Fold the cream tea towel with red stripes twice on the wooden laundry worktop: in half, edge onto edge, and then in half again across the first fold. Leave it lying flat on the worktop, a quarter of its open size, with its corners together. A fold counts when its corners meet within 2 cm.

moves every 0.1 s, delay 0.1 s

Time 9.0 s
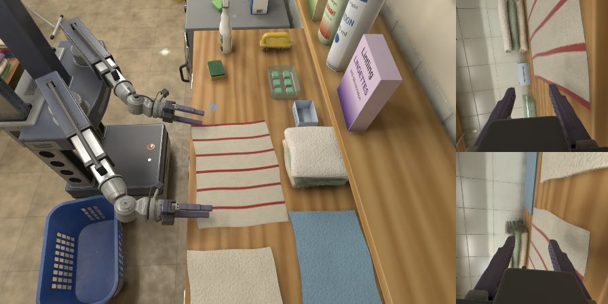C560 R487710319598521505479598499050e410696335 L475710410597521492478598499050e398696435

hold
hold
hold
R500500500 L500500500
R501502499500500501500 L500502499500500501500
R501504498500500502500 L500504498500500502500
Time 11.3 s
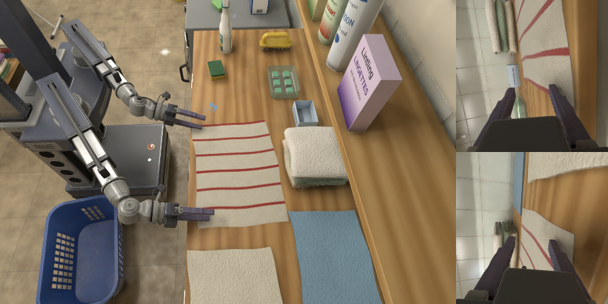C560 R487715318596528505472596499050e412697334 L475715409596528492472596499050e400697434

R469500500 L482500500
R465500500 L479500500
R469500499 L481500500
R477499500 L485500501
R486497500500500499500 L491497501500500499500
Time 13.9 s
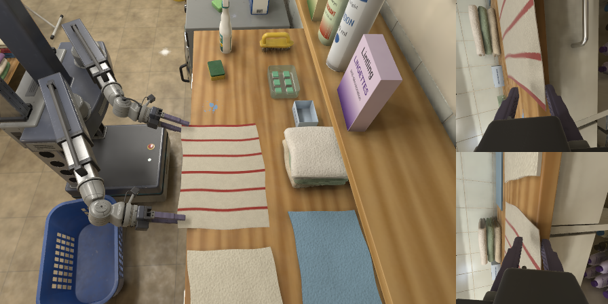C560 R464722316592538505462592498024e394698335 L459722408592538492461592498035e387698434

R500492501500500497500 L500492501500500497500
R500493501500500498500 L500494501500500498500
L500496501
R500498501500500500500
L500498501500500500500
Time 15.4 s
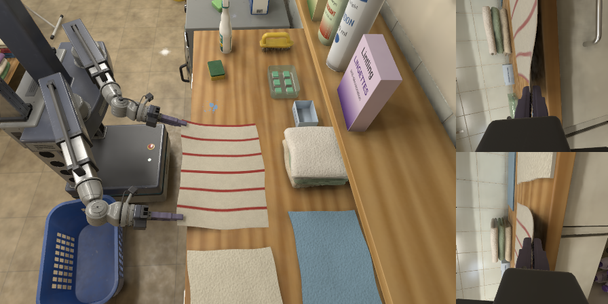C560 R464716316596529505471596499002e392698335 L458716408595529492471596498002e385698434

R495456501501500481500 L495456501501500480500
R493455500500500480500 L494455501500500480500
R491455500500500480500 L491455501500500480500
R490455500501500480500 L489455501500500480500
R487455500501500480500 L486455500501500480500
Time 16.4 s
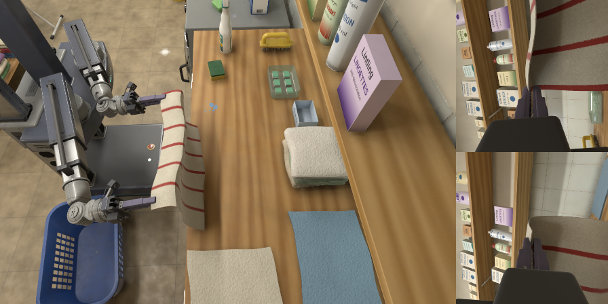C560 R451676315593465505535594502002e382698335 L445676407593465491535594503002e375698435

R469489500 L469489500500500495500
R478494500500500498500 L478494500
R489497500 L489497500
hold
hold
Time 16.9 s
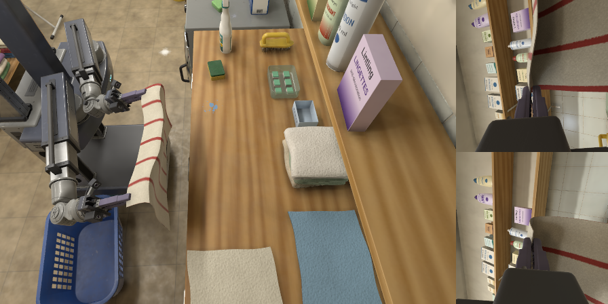C560 R437671314590457505543590503002e372697335 L432671406590457491543590503002e366697435

hold
hold
hold
hold
hold
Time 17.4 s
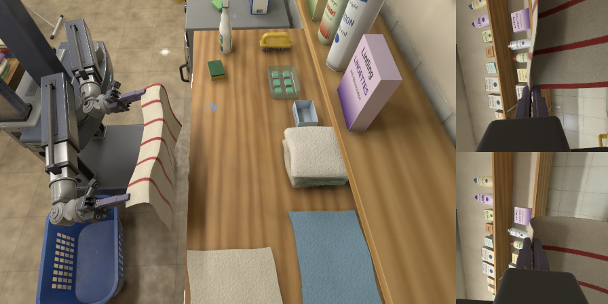C560 R437671314590457505543590503002e372697335 L432671406590457491543590503002e366697435

hold
R502508501500500504500 L502508501500500504500
R506517502500500509500 L506518502499500509500
R516524502499501512500 L517524502499500512500
R528526502499501513500 L531526503499501513500
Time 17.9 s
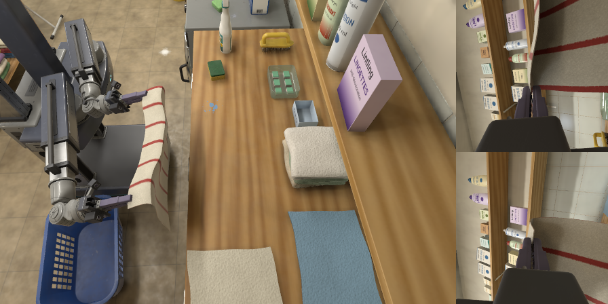C560 R438674315592462505538592503002e372697335 L433674406592462491538592502002e366697435

R536520502500502510500 L543520502500502510500
R540512503500503506500 L550512503500503506500
R540506503500505504500 L553507503500504503500
R538505503500505503500 L554506503500505503500
R536506503500505503500 L553507502500505503500
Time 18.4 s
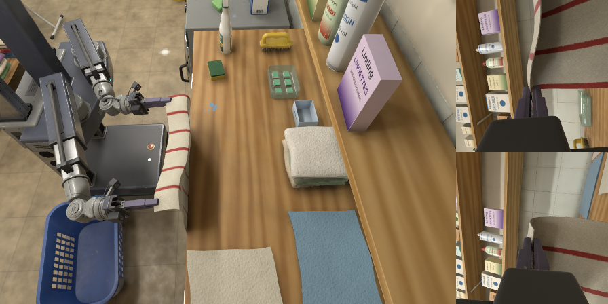C560 R455683315597476501524597501002e383697337 L453682408596476488525597501002e380697437

R535508502500505504500 L552508502500505504500
R534510502500506505500 L552510502500506505500
R532511502500506506500 L551512502500506506500
R532514503501506507500 L551516501500506507500
R532518503501506509500 L550519500501505509500
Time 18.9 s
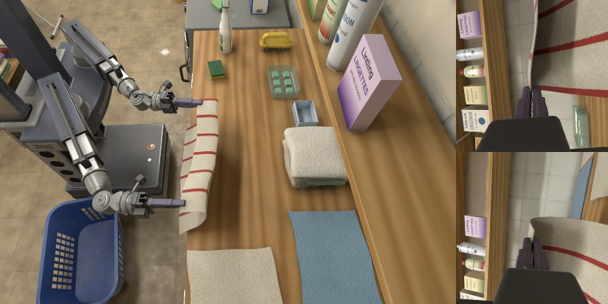C560 R472687316598483492517599499002e397697342 L480687408596483478517598499002e402697440

R528525503502505512500 L544525500502505512500
R521530502502504515500 L534531501502504515500
R501535501503502517500 L508536500502502517500
R480538500503501518500 L482538499503501518500
R466534500503500517500 L466534499503500516500
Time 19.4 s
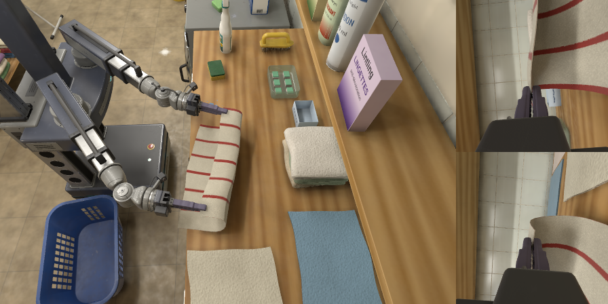C560 R484701317599504484496600501002e406698346 L498700408596504471496600500002e419698442

R465528500502500514500 L464529500503500514500
R470522500502500511500 L470523500502500512500
R476518500501500509500 L476520500502500510500
R482513500501500507500 L482514500501500507500
R487509500501500505500 L486510500501500505500
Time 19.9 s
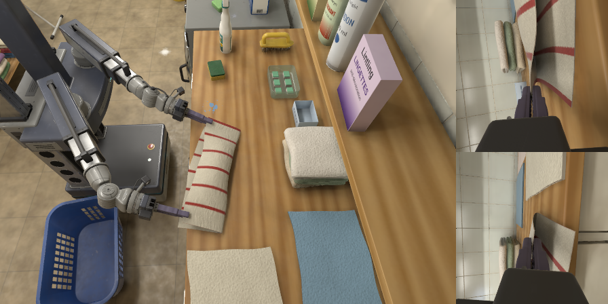C560 R468714316595526485474597504002e394697347 L483714407592526471474597504002e407697443

R493505500 L493506501
L498502501
hold
hold
hold
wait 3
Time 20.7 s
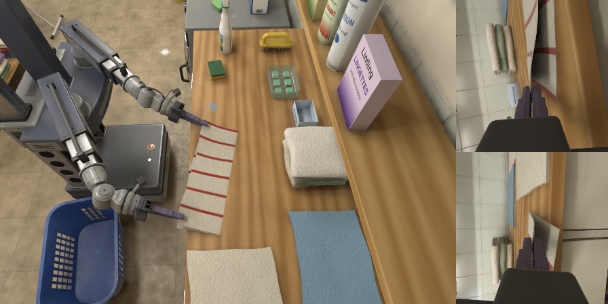C560 R465717316594530485470595505002e392697346 L479717407591530472470595505002e404697443

R499499501500500500526 L500500501500500500526
hold
R500499501
hold
hold
L500499501499500500500
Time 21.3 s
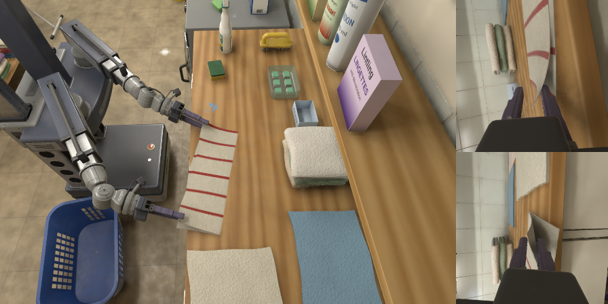C560 R465717316594531485470595505018e392697346 L479717407591531472470595505028e404697443

hold
hold
R496499502 L497499503
R485499504 L486499506
R472499503500501500500 L474499507
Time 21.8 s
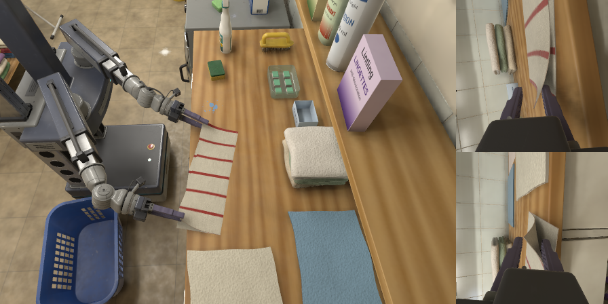C560 R464717316594531485470595505028e392697347 L478717408591531472470595505028e404697443

R461500495500504501500 L467498502499501500500
R456503484501508502500 L468497492497502500500
R455506474502512503500 L474496478496503500500
R456508467502514504500 L480495467495503500500
R457509464502515504500 L484495459495504499500
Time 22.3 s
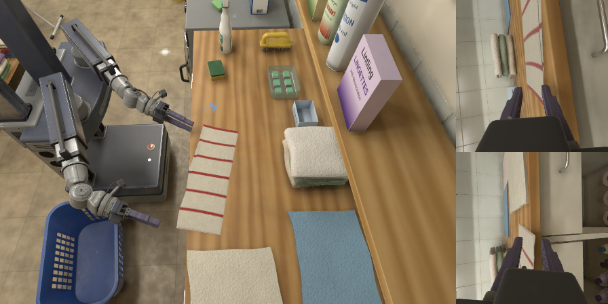C560 R444719309591534474468594511028e378697348 L464716403590529468470595502028e392697443

R456509464502515504500 L485495454495504499500
R454508466502515504500 L486495450495504500500
R454508469502515504500 L487494447495503500500
R456507472502514504500 L489494446495503500500
R459506474502513503500 L491494446496503499500
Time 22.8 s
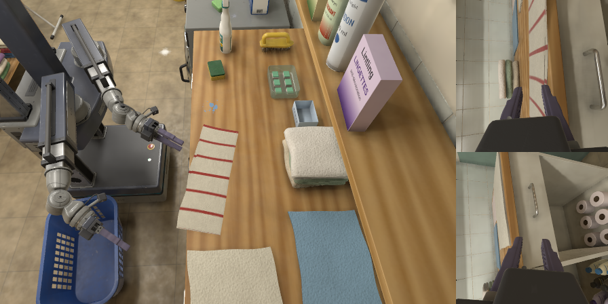C560 R422723291579541454466591523028e366697344 L457713378588525461471596496028e389697427

R460506476501512503500 L492495446496503500500
R462506478501511503500 L492495446496503500500
R462506480501511503500 L493495446496503500500
R464505481501511503500 L495495447496503499500
R464504483501510503500 L495495445497503500500
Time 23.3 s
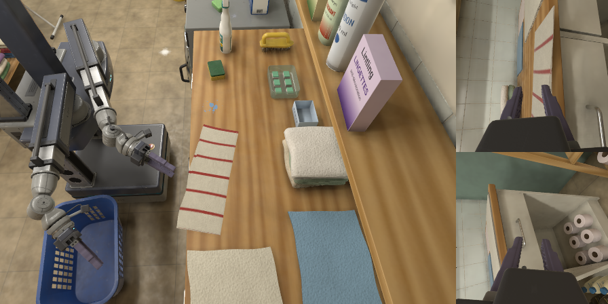C560 R402727279566546441467589532028e356698341 L453712351587522455471595491028e388698404

R467504485501509503500 L496495447497503500500
R471503487501508502500 L497495453497502500500
R476502490501507502500 L498495462498502500500
R483501493501505501500 L498496472
R488500496501504501500 L499497481499501500500
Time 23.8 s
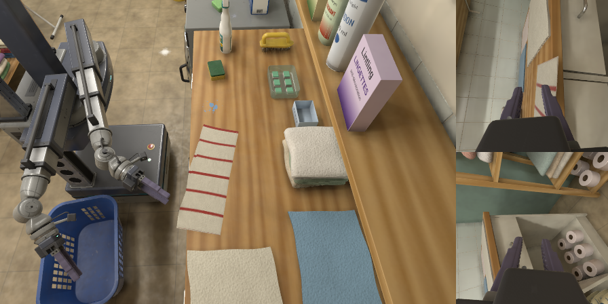C560 R387729272556549434468587538028e349698339 L452710327585519451471595487028e389698382

R494499498 L500498490
hold
hold
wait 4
R501498500
L501499501
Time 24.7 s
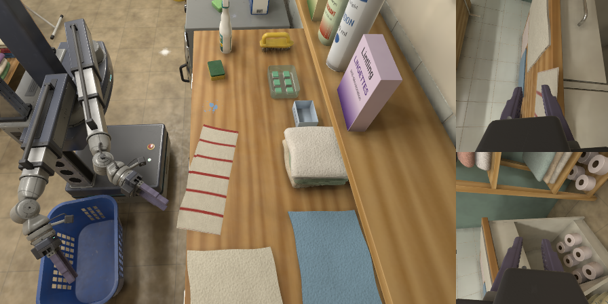C560 R385729271554550433469586540028e348697338 L452710323585519450471595487028e389697377

R501498501
hold
hold
R501502501e500504499 L501502501e501504500
R501509501e500511499 L501509501e501511500
R501518500e500519499 L501518501e501519500
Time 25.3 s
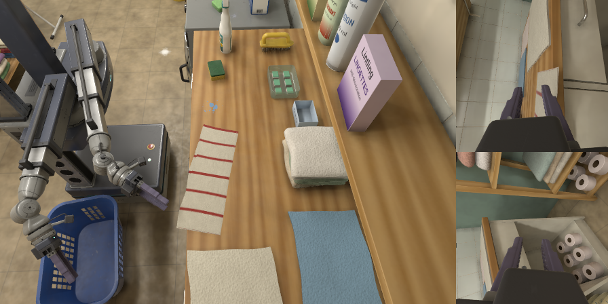C560 R385730271554550433469586539028e348698338 L452710323585519450471595487028e389698377

R500524500e500523498 L500525501e500523500
R500526501e500525499 L500527501e500525500
R500523501e500524500 L500523501e500524500
R500516501499500500500e500519500 L501516501e500519500
hold
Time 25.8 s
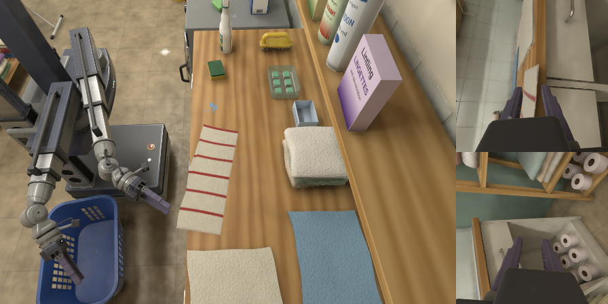C560 R385741271554551433469586540028e349709338 L452721323585519450471595487028e390709377

hold
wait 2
L500499501
L500499501500500500512
L505499498
L512499493
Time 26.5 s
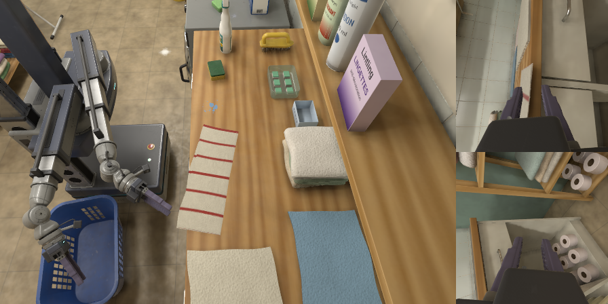C560 R385743271554550432469587539028e348711338 L452723323585519450471595487028e389711377

L520499488
L525499484
L523498486
L518498490
L509498495500501500500
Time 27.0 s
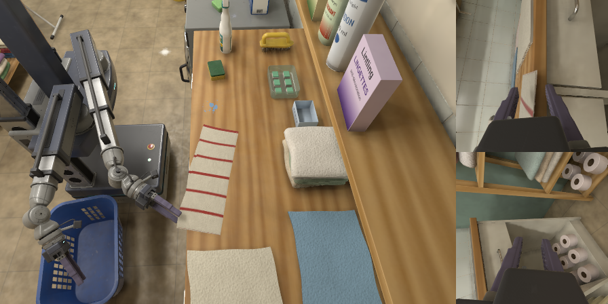C560 R385743271554550432469586539028e348711338 L461723317585519450471595487040e398711371

L504499498
hold
hold
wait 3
L499498501
hold
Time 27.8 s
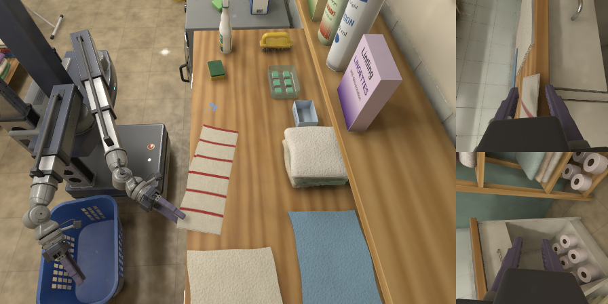C560 R385743271554550432469587539028e348711338 L464723316584519450471595487040e400711370

hold
hold
L501497500499500500460
L501496500499500499500
L501495501499500498500
L500494501500500498500
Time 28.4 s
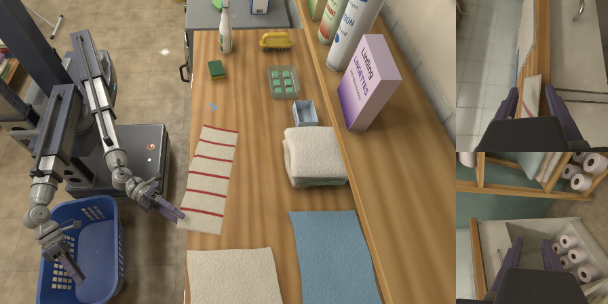C560 R385743271554550432469587539028e348711338 L464722315585518450472595487038e400711370

L500493501500500497500
L500494501
L500495501
L500497501499500499500
hold
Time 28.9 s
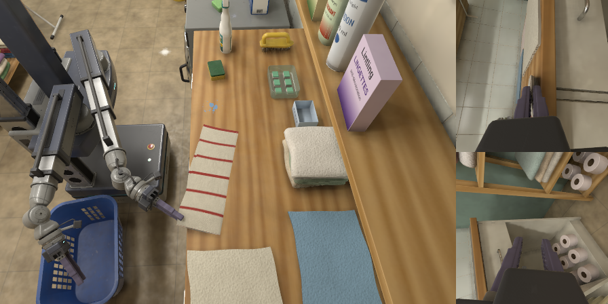C560 R385743271554550432469587539028e348711338 L463720316585514450476596486003e400711370

hold
hold
L501495501496499501500
L501490501491498501500
L501483503486497500500
L501478505481496500500
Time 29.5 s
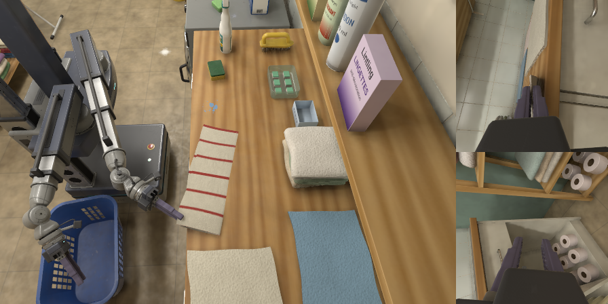C560 R385743271554550432469586539028e348711338 L464718316586511450476595478003e399711370

L502473508476495500500
L502469511471495500500
L503467516469495500500
L504468520469496500500
L505470524469496500500
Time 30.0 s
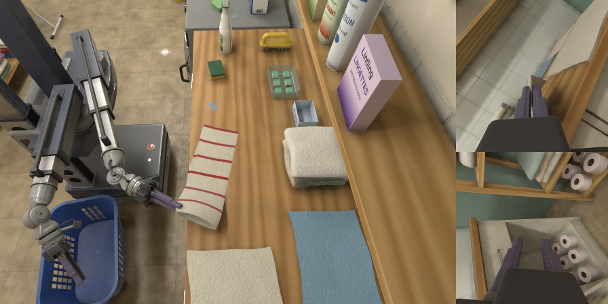C560 R385743271554550432469587539028e348711338 L464705321590490457479576438003e398711370

L505471527469496500500
L506473530469497500500
L506476533469498500500
L507478536469498500500
L507481537469499500500
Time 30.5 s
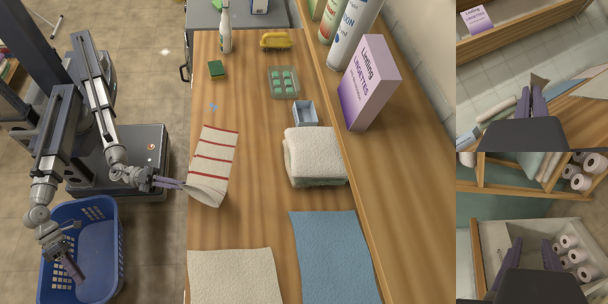C560 R385743271554550432469587539028e348711338 L467693335591470473484534407003e399711374

L507484539469499500500
L508487541469500500500
L508490542469500500500
L508493545468501500500
L509497552468501501500
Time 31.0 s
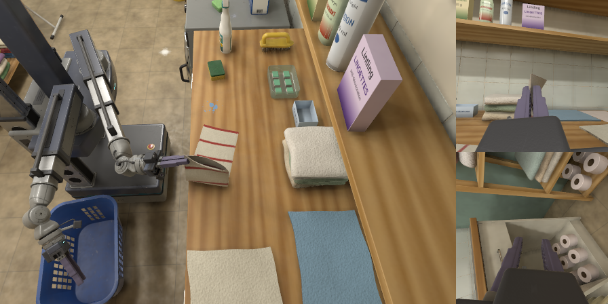C560 R385743271554550432469587539028e348711338 L470687355591460492484482403003e401711381

L511502561469501502500
L512509566470501505500
L512516565470501507500
L511524559471501510500
L510530554471501512500
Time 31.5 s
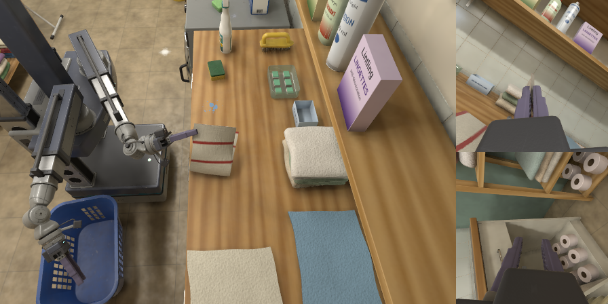C560 R385743271554550432469587539028e348711338 L475691385594467510485435426003e403711398

L508535546472500513500
L507539538473499514500
L505538527477498514500
L503534518480498513500
L502528510484498511500
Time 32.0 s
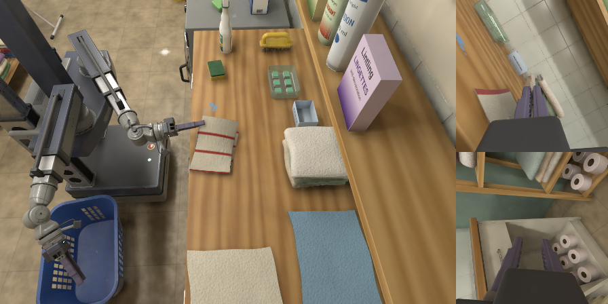C560 R385743271554550432469586539028e348711338 L478708404598495520503408462003e402711412

L501523506487498509500
L501517504491498507500
L501511502494499504500
L501506501497499502500
L500502501
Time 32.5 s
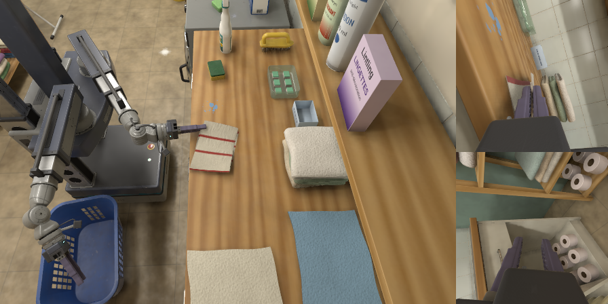C560 R385743271554550432469586539028e348711338 L478718406597510522515403479003e403711413

L500500501
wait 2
L501500501499500500510
L501500501499500500509
hold
L500499501
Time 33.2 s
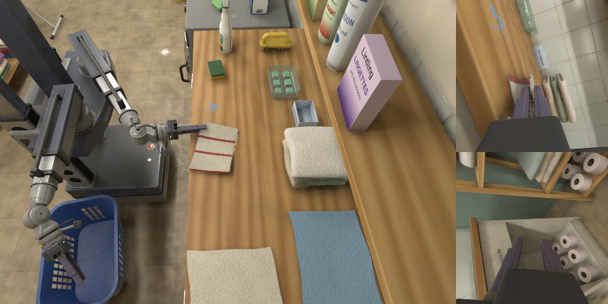C560 R385743271554550432469586539028e348711338 L478718406597511523515403480010e403711412

hold
hold
L499499504
L495499510
L490499520501501500500
L485498528501502500500
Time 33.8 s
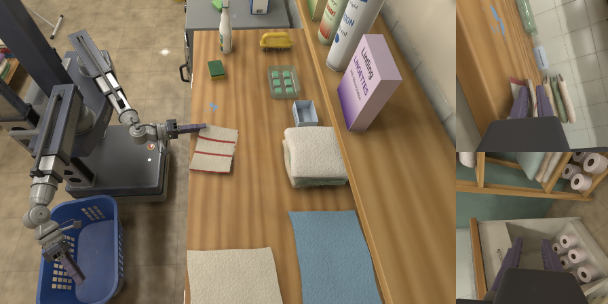C560 R385743271554550432469586539028e348711338 L477718407597511523515403480012e402711414

L478494531503503498500
L471489529504505496500
L463485523505507494500
L457481519507508493500
L458482513507507493500
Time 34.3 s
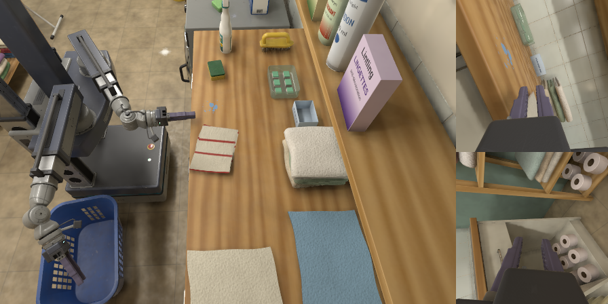C560 R385743271554550432469587539028e348711338 L465714420599505516509404474012e389711431

L465485509506506494500
L477490505503504496500
L489494503
L498497501500500499500
L501499501
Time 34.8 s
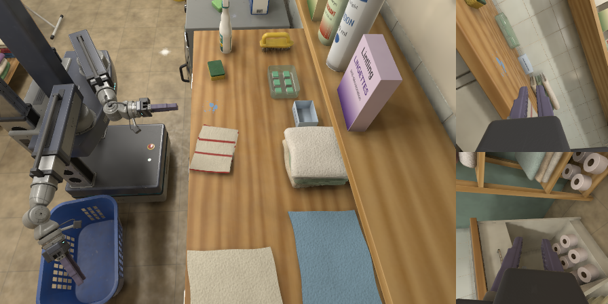C560 R385743271554550432469587539028e348711338 L449709424600496507498406466012e375711441

hold
hold
hold
hold
hold
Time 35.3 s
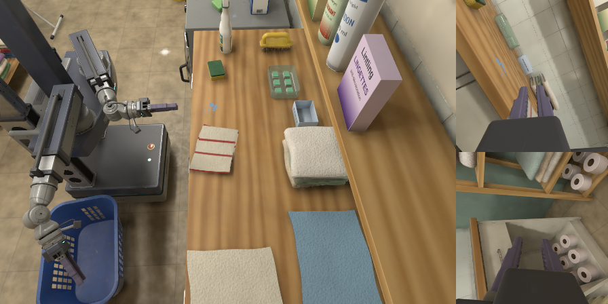C560 R385743271554550432469586539028e348711338 L449708424600495508498406466012e375711441

hold
hold
hold
